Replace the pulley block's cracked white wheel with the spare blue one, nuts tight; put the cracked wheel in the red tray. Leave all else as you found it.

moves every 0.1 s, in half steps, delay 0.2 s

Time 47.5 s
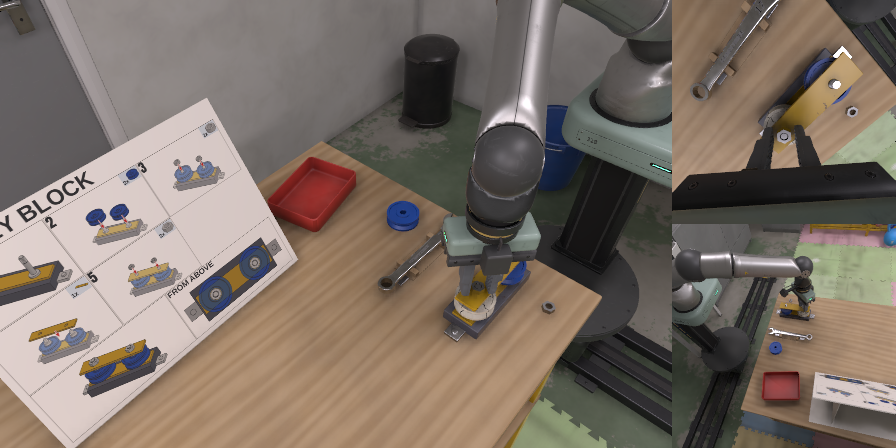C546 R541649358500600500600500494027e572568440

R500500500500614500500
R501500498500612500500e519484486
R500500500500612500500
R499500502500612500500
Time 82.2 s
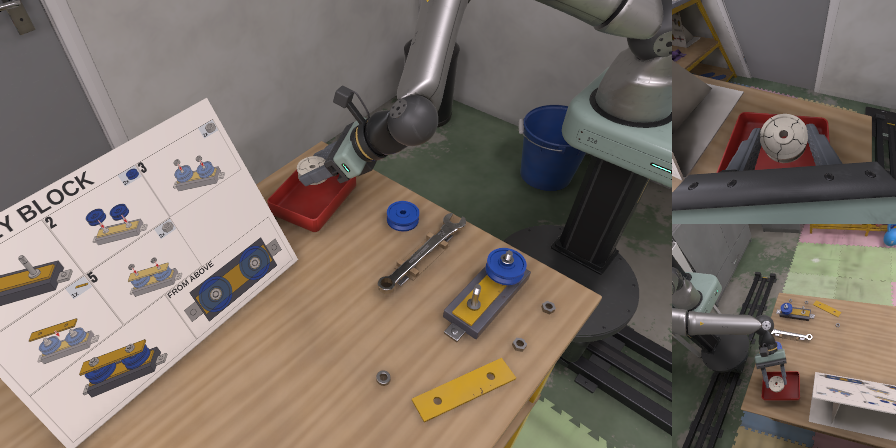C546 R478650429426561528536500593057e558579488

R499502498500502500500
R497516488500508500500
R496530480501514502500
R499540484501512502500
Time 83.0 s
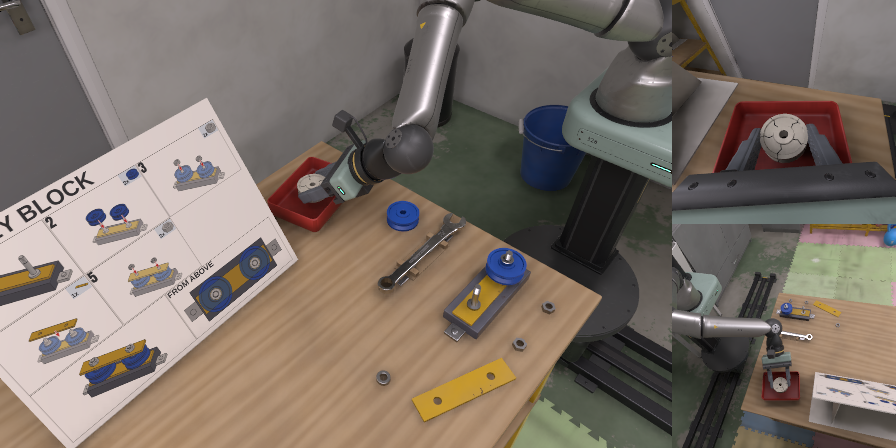C546 R478659426428560534543500590057e555586481

R500508500500500500510
hold
hold
hold
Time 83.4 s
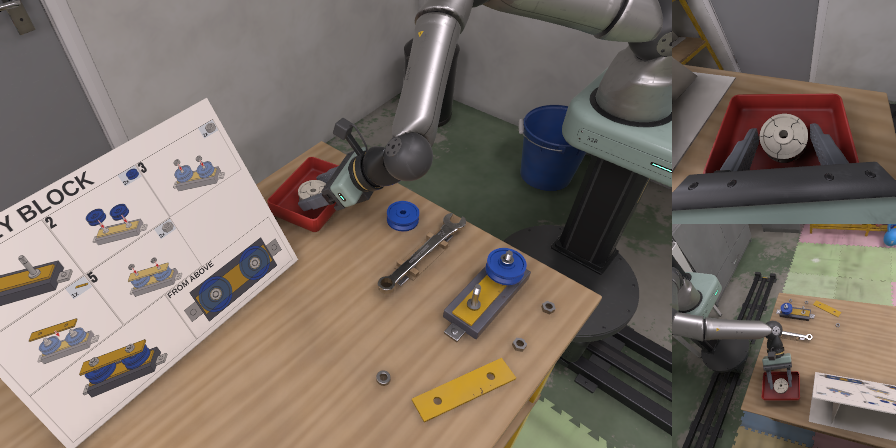C546 R478662426428560534543500590067e554588481

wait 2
R498484501
R500468500500498500500
R510458497500490500500
R523458491500476500508e517462537
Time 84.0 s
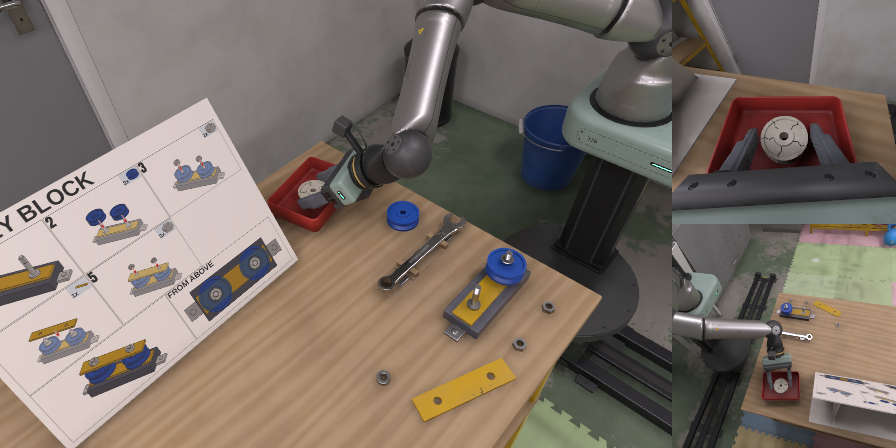C546 R477659426428560534543500591067e554587481

R540460480500454500500e527454565
R557470473500434500500e537448585
R576480468500424500500e542452590
R589492462500422500500e543464585
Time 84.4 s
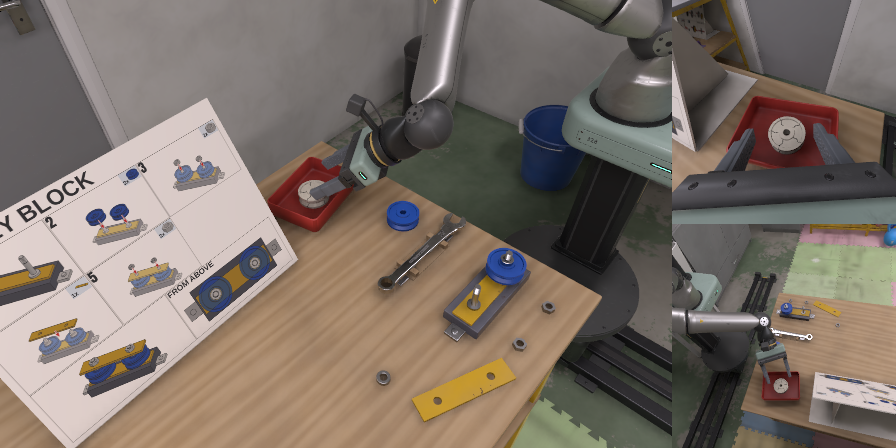C546 R484651423421560514517500598075e558579489

R596502458499424498500e540480580
R596508458499424498500e534494576
R585510463500422500500e531498566
R570512470500424500500e527498551
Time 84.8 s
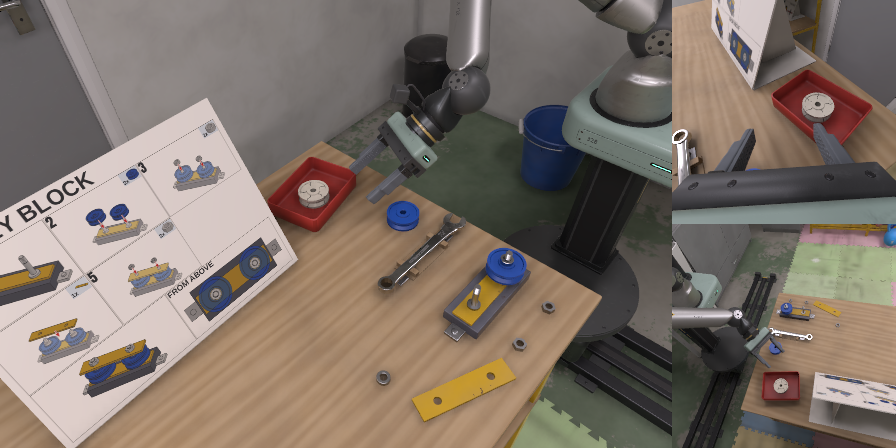C546 R504649415427560469461500592075e567571508

R550512479499444498500
R530512487498466499500
R512508492498482499500
R504502499
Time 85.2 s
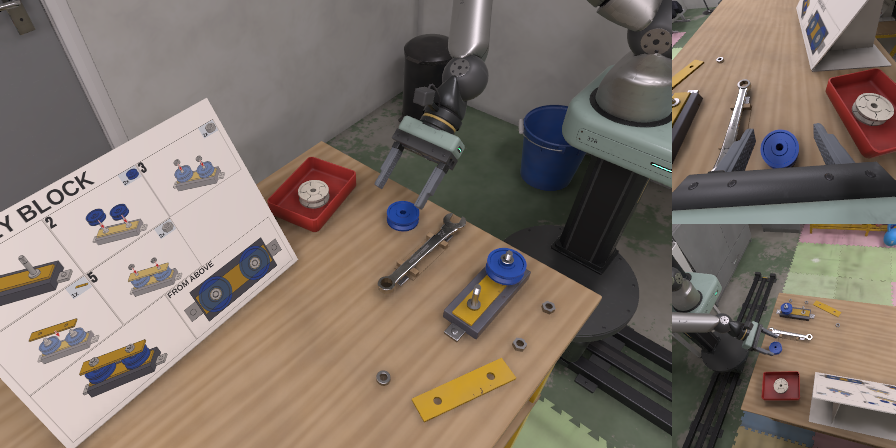C546 R518652409449560439423499564075e573570518

hold
hold
R499514496500490500500
R500526494500482500500e490518503
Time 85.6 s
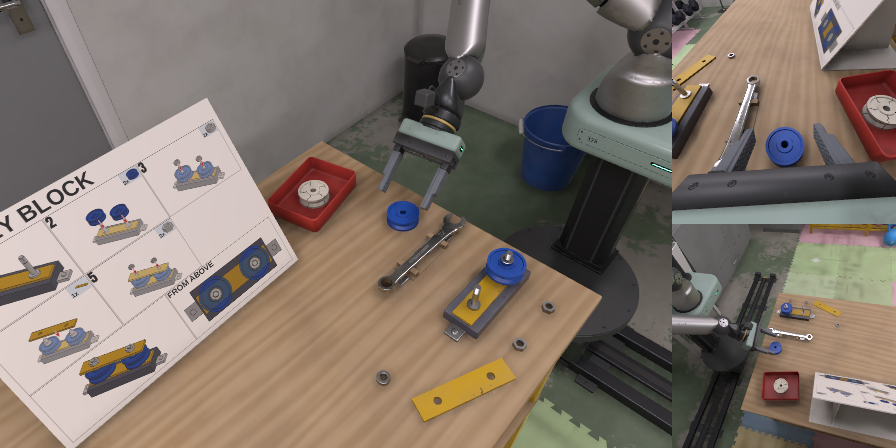C546 R519652409452560436420500560075e573570519

R499534496500488500500e484536511
R500534500500496500500e483544513
R500532500e486538510
R500526500e490530507
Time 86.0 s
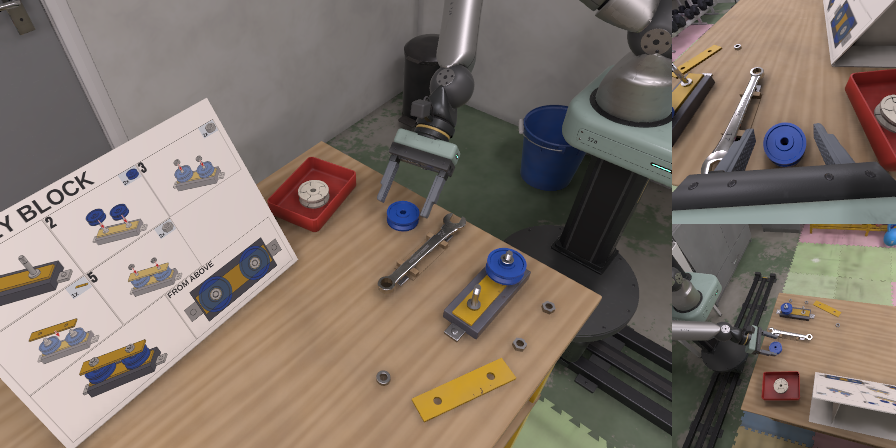C546 R519658408458560432415500553075e571575520

R500516500e493522506
R500506500500500500476e497514505
Re499506504
hold
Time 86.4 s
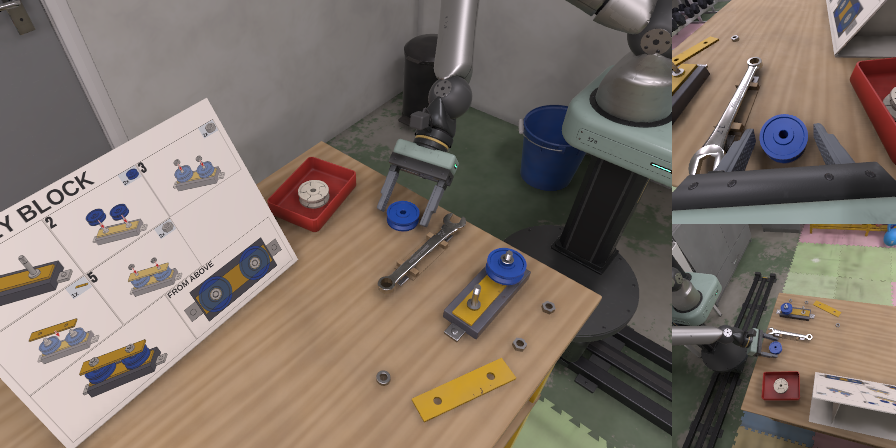C546 R519663408458560432415500553075e568582522

hold
hold
R500500500500500500492
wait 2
R500488500
R501474498
R507462488500496500500
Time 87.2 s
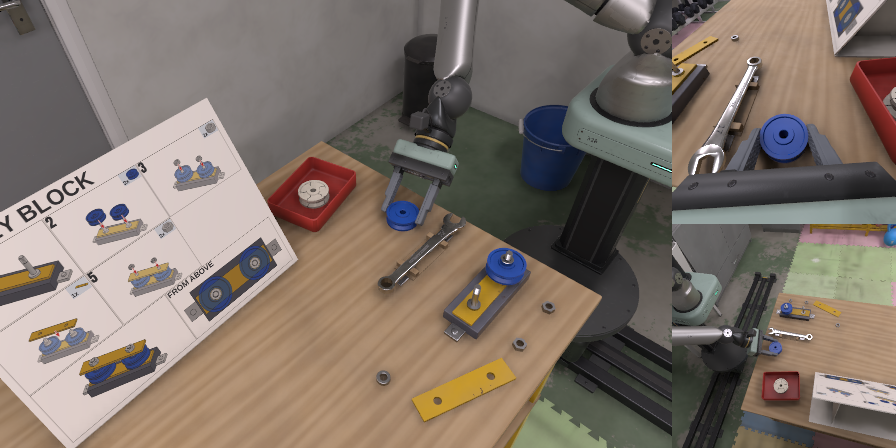C546 R519663408458560432415500553057e568583522

R513456473500492500500
R521454448500484500500
R532454422500478500500
R542454399500476500500
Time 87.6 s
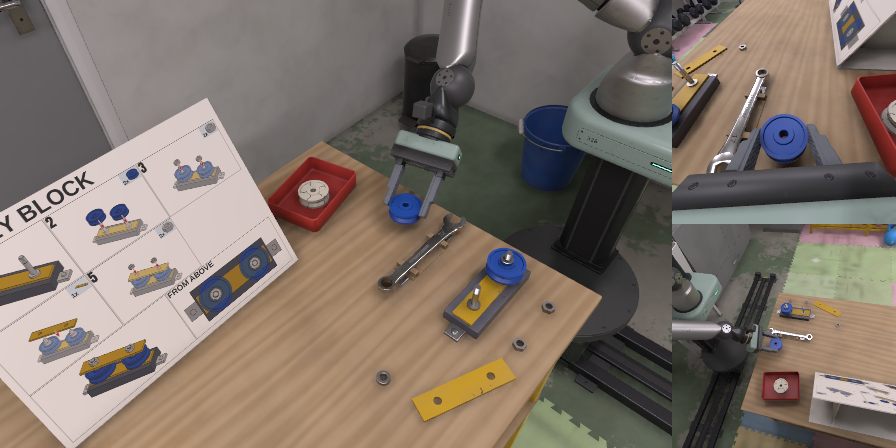C546 R520655405460560431413500550057e571574519

R549456386500476500500
R549464382500476500500
R549470382500476500500
R545480396501474502500
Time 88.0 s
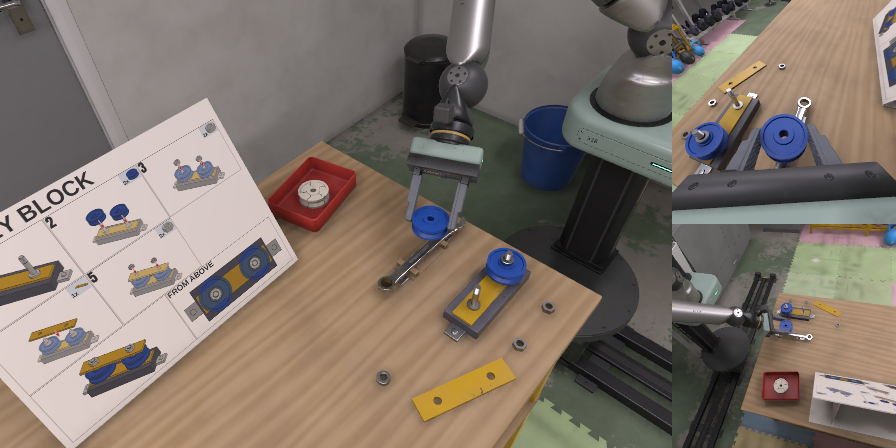C546 R529645384473560425406500534057e571561500

R538490414501476502500
R525500441500482500500
R513510465500490500500
R506512486
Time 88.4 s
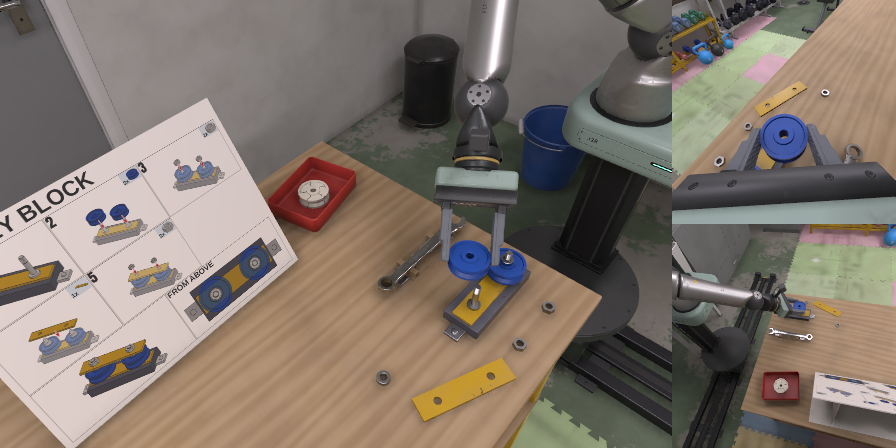C546 R539641361488560421401500515057e572555477

R503512497
R500508500
hold
R500500500
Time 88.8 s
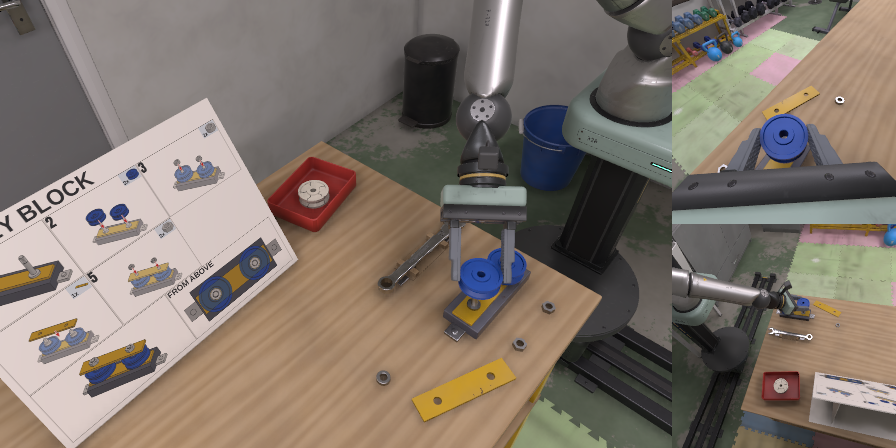C546 R541643356491561421401500511057e570557473

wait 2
R500502500
R500504500
R500506500
R500508500
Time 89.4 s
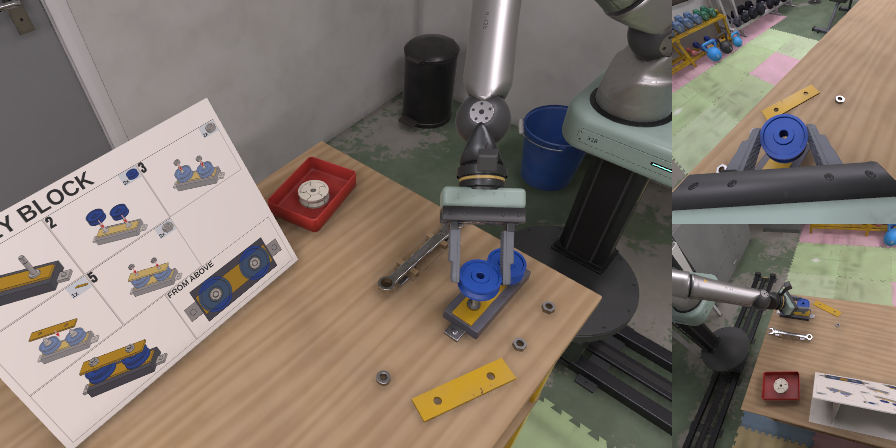C546 R541644356491560421401500511057e570557473

R500510500
R500512500
R501510502
R501510502
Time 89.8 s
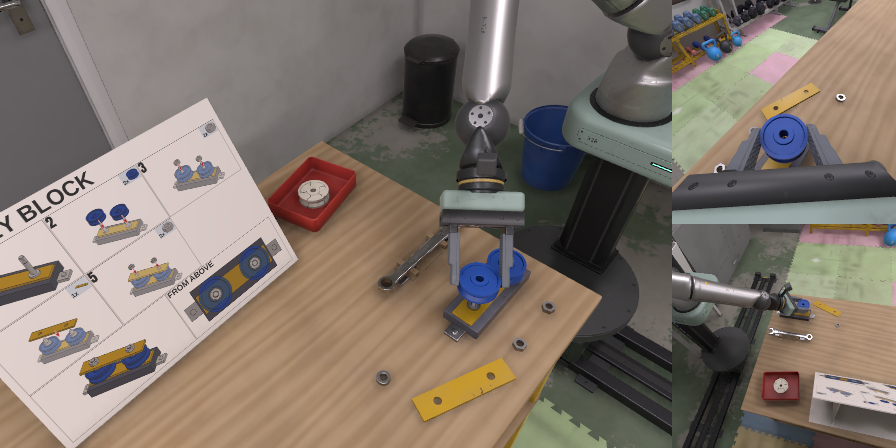C546 R541646356491560421401500511057e568559474

R500510500
R500512500
R500510500
R500510500
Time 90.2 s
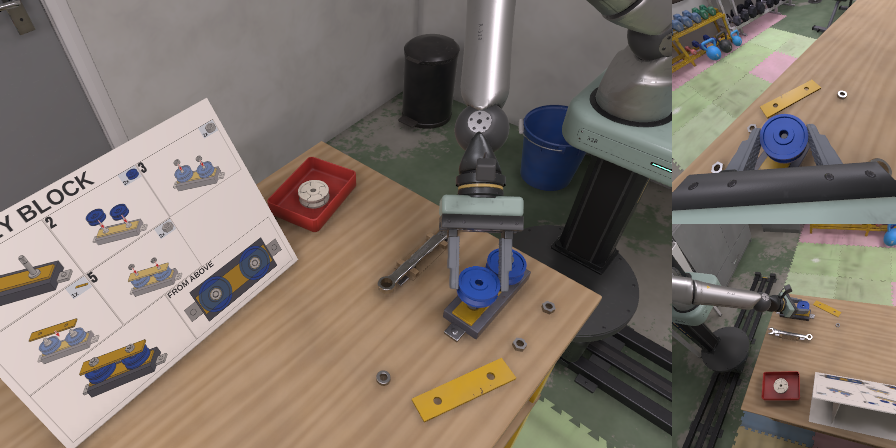C546 R541648356491560421401500511057e567562474

R500510500
R498510501
R500510500
R500510500
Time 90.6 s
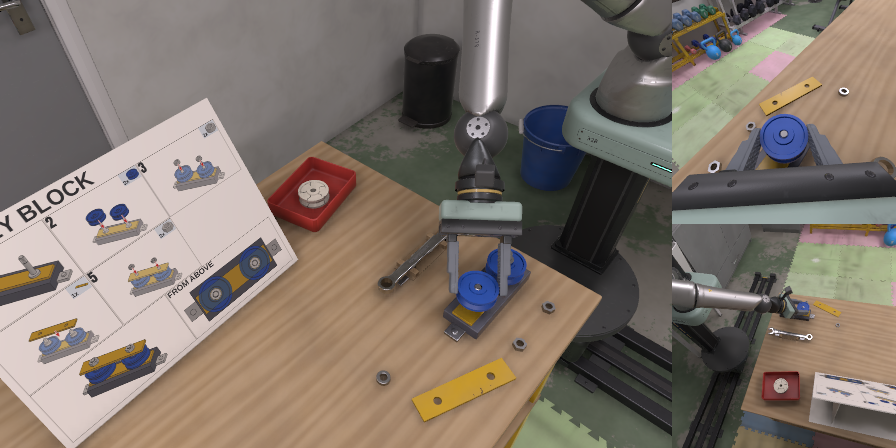C546 R541650356491560421401500511057e565564475

R500510500
R500510500
R500510500
R500510500
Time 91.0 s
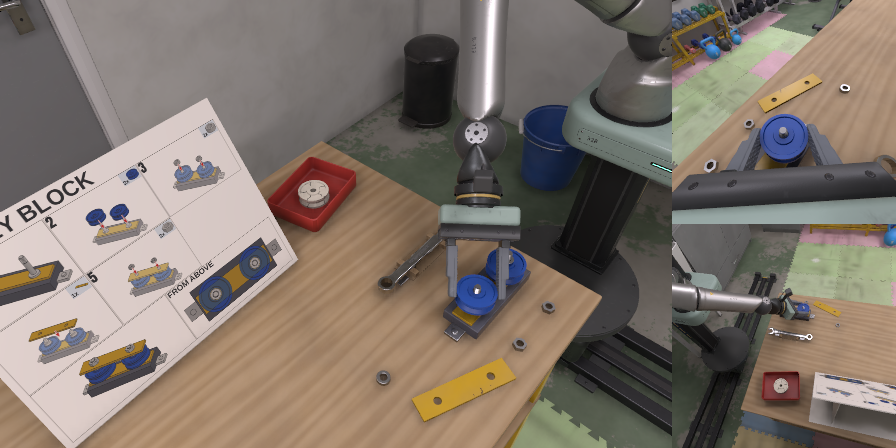C546 R541653356491560421401500511057e564566475

R500510500
R500508500
R501506502
hold
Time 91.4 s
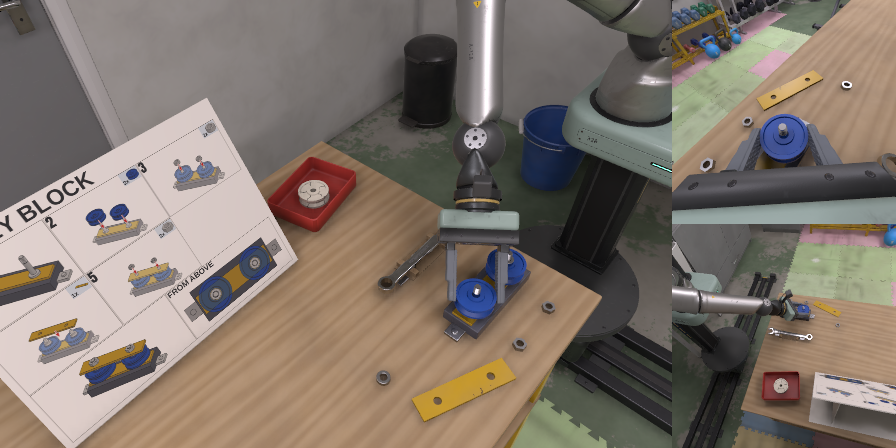C546 R541655356491560421401500511057e562569476

hold
hold
R500502500500498500517
hold
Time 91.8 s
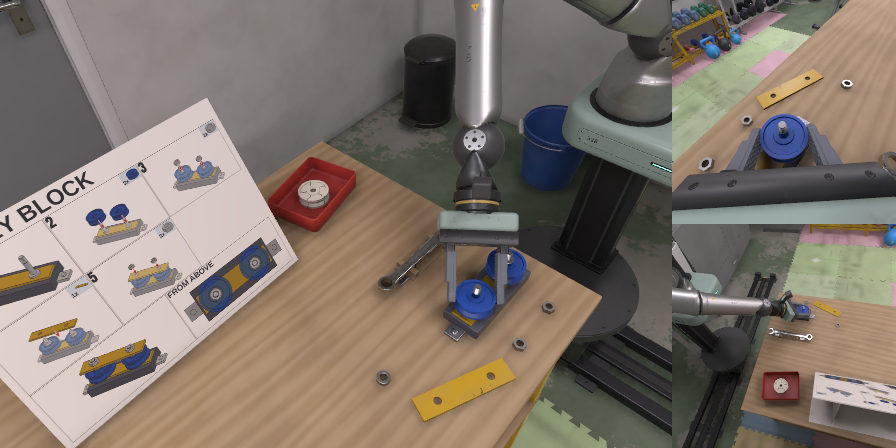C546 R541656356491560421401500511057e562570476

R500500500500500500500
hold
R500488500
R499470498
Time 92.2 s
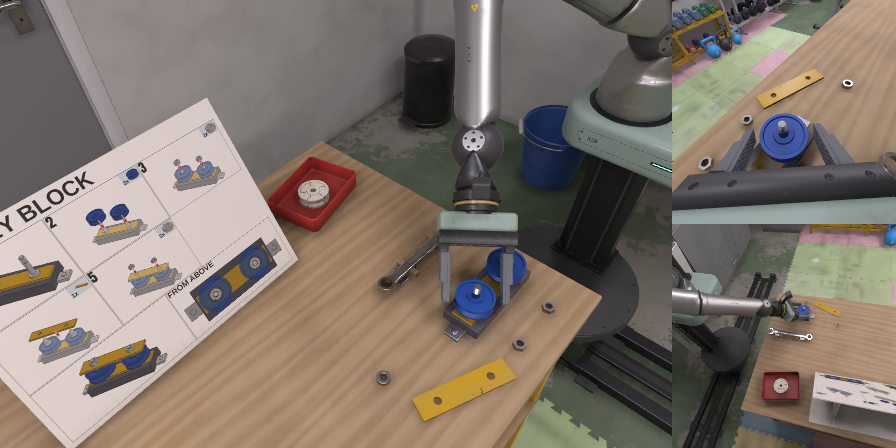C546 R541656356491560421401500511074e561570476

R502454499
R500446500
R495450497500502500500
R487466491500504500500
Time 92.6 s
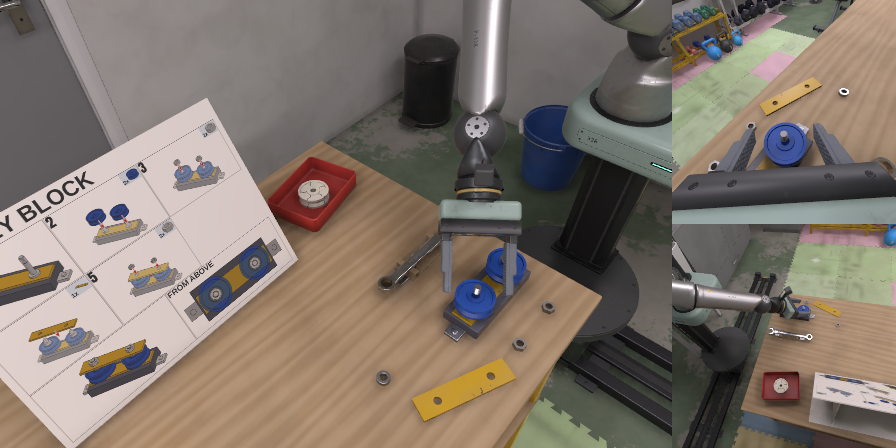C546 R541648356491560421401500511074e565564475

R474484480500510500460
R455498467500518500500
R437512455500522500500
R425522449500522500500
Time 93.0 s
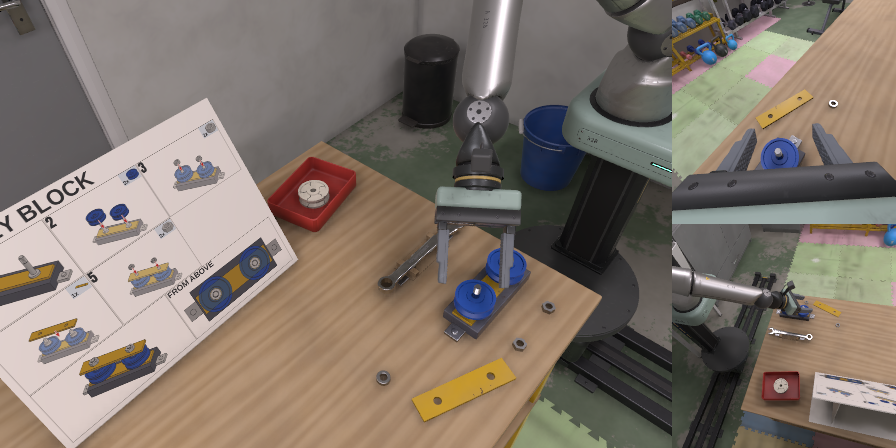C546 R536642353487560421401500516056e571557471

R420528444500522500500
R417534441500522500500
R422534445501522502500
R432534453501524502500
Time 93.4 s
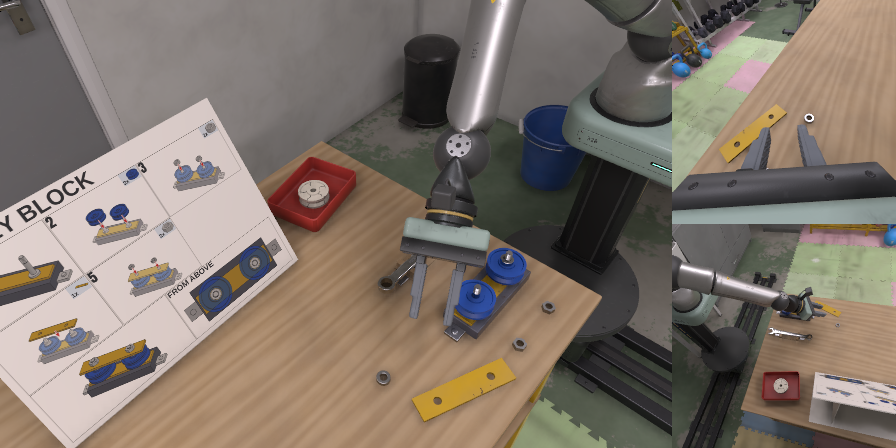C546 R520647341474560424405500532034e569562456

R448530465500520500500
R467526478500514500500
R482516488
R493508496501504502500
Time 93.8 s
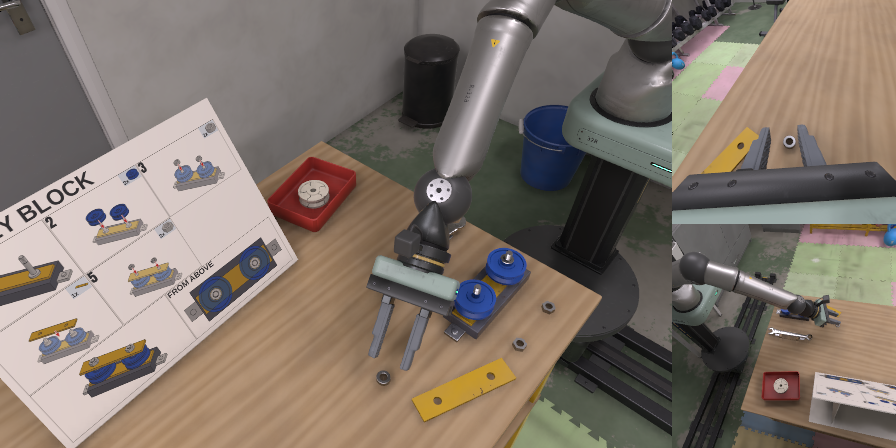C546 R507654332464560429411500546034e571570438

hold
hold
hold
R500516500
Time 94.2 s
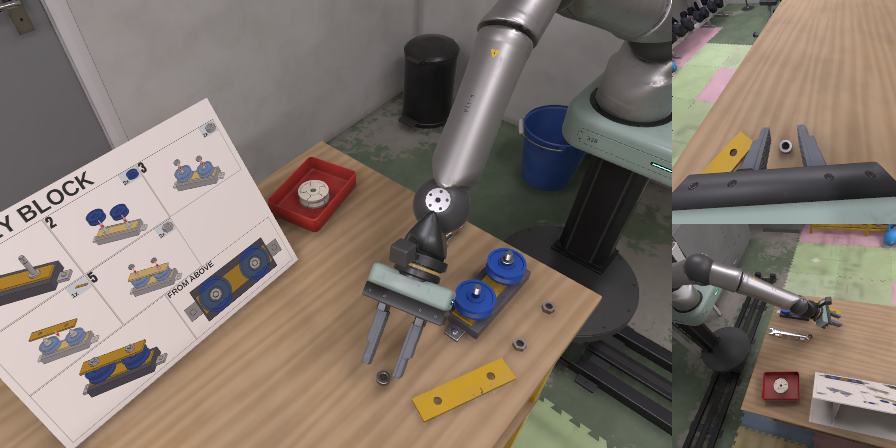C546 R505656331461560430413500548034e571573436

R500532500
R498536501
R500526500
R500514500
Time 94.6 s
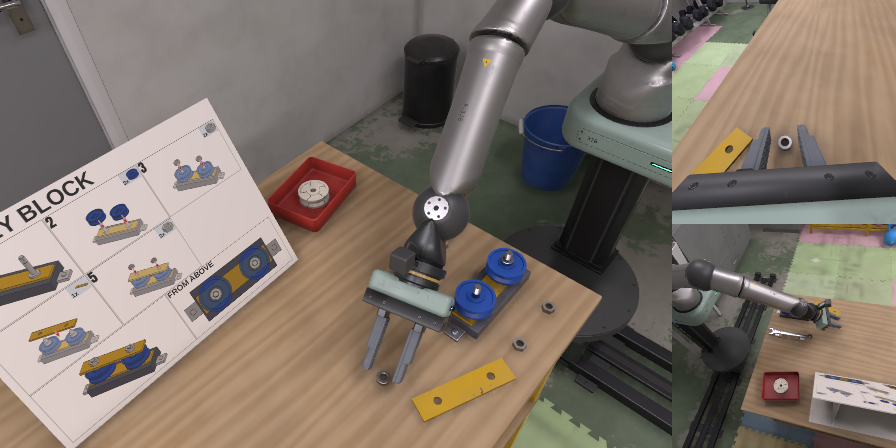C546 R505660331461560430413500548034e568576437

R500506500499500498479
R500502500
hold
hold
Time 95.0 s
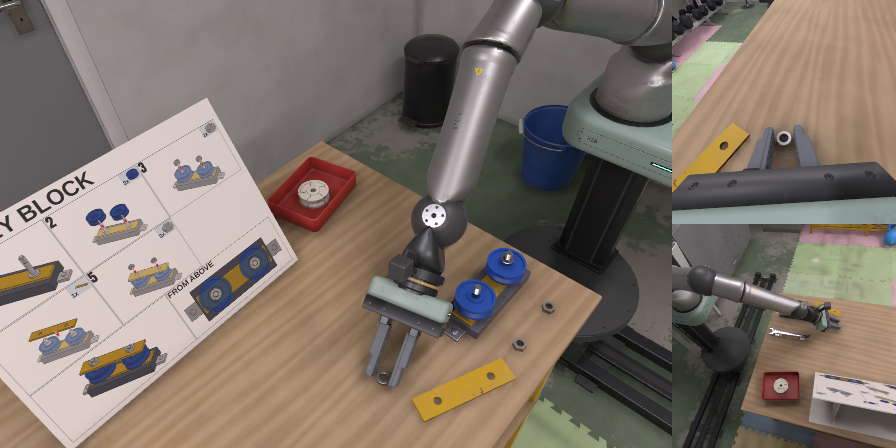C546 R505663331462561430413500548018e566579438

hold
R500500500500500500495
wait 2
R500490500
R501478502
R510468505
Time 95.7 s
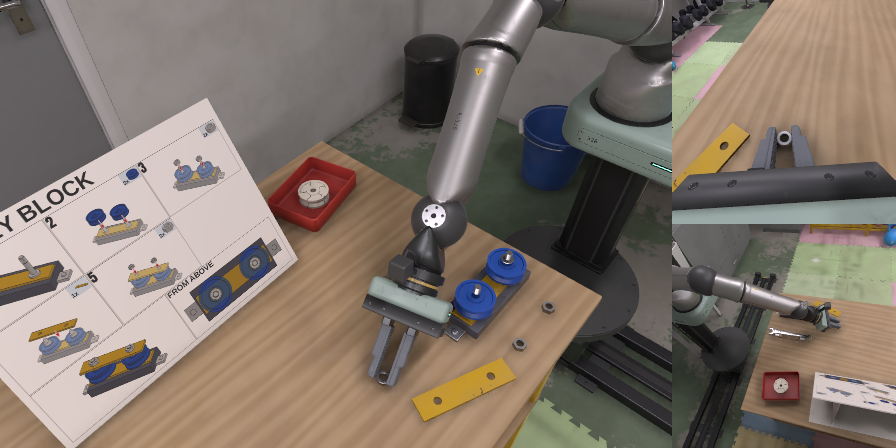C546 R505663331462560430413500548018e566579438

R518464513
R534458526500498500500
R550456538500496500500
R568456549
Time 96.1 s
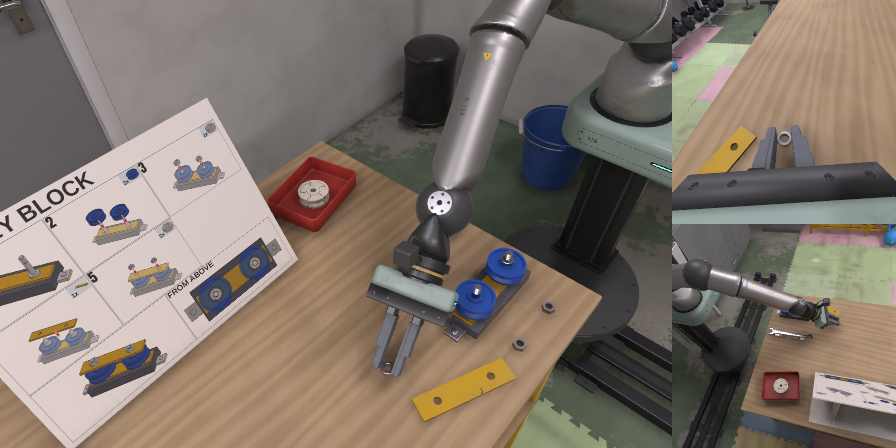C546 R507657332461560430413500549018e568573440

R578460555500496500500
R583464557
R580470556500496500500
R573478550500496500500
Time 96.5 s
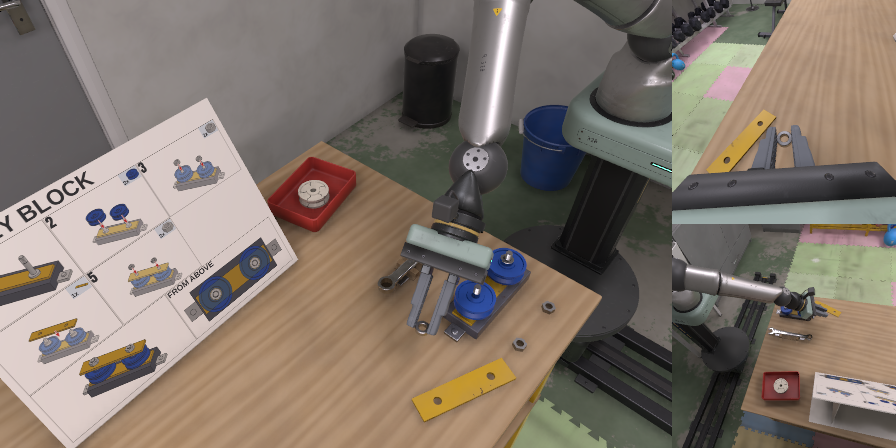C546 R521647343463560429412500547018e568564457

R560488541
R541496528499498498500
R526504518
R510512507
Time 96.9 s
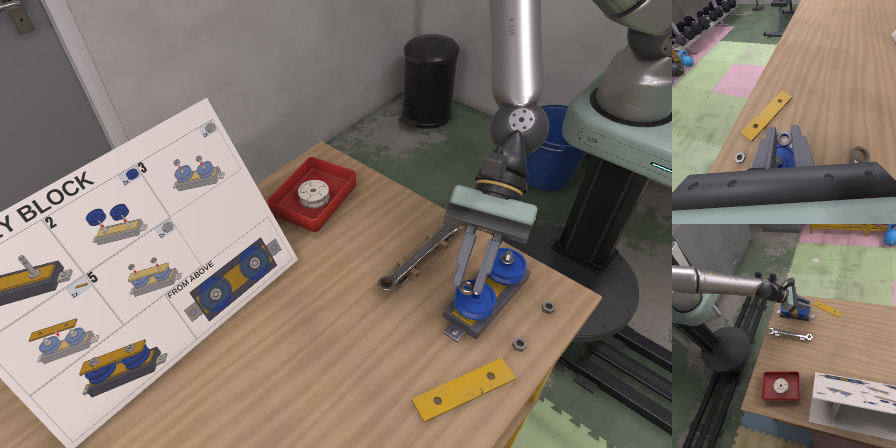C546 R537642354464560429411500545018e570558471

R504512501
R500508500
hold
hold
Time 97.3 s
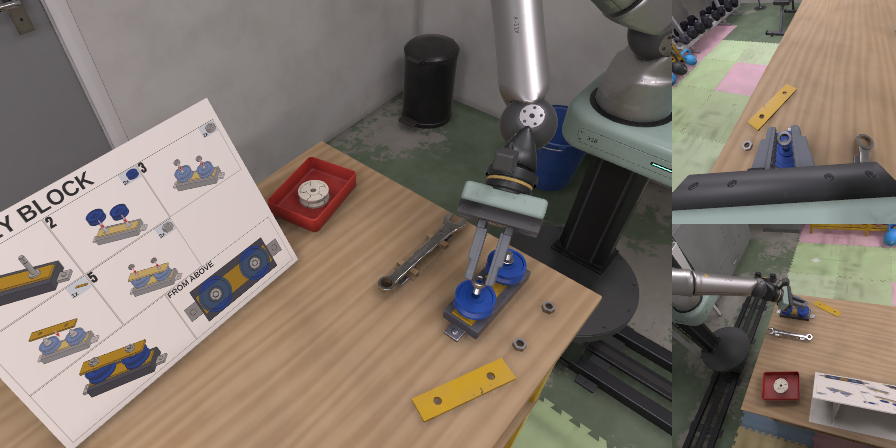C546 R540644356465560428410500544018e568559474

R500502500
R500504500
R500506500
R500508500
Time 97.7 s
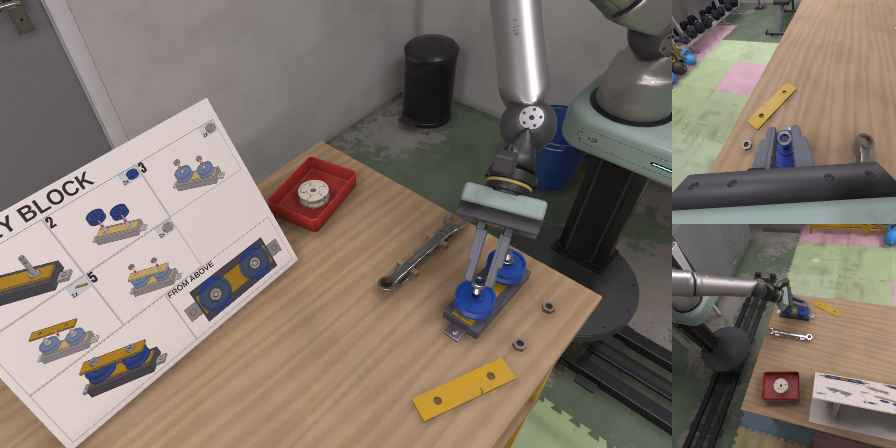C546 R540644356465560428410500544018e568560474

R500508500
R500510500
R500510500
R500510500
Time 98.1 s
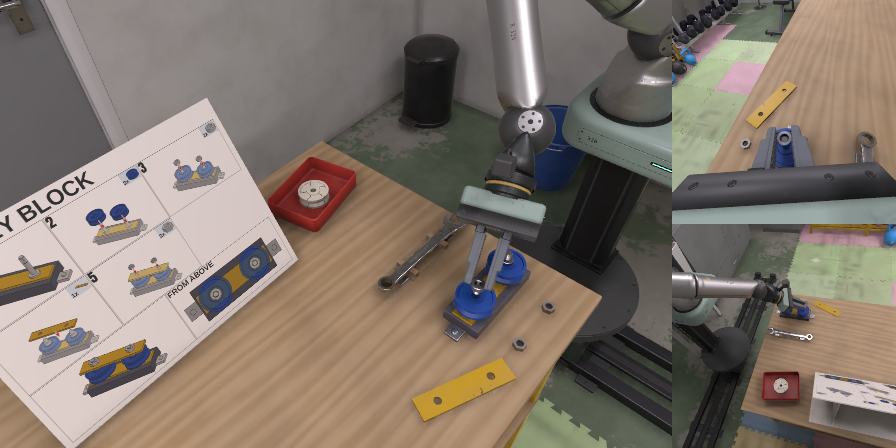C546 R540646356465560428410500544018e567561474

R500510500
R500510500
R500510500
R500508500
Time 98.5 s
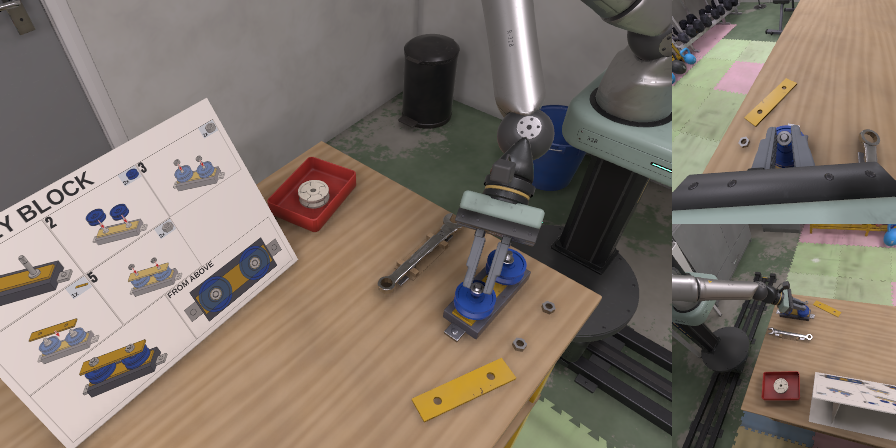C546 R540648356465560428410500544018e566563474

R500510500
R500510500
R500508500
hold
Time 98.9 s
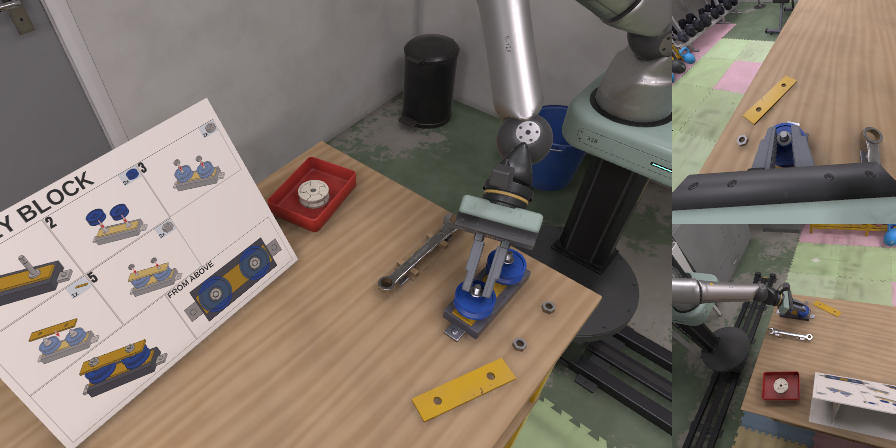C546 R540650356465560428410500544018e564565474

hold
R500502500502500499516
hold
R500500500
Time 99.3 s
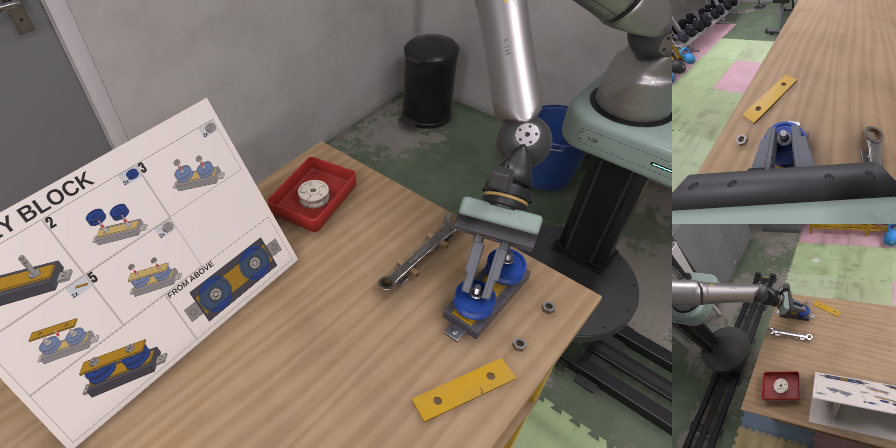C546 R540651356465560428410500544021e564566474

hold
R500492500
R500480500
R500472500
